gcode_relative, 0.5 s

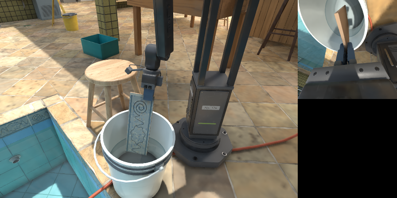R 304 196 467, 10 23 -97, -15 -96 -25, 6. Camera 268 822 885, 5 -82 -56, -100 -5 0

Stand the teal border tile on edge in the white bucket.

G91 G1 X-2.3 Y-7.7 Z-76.1 A-0.4 B-0.1 C0.1 S0.1
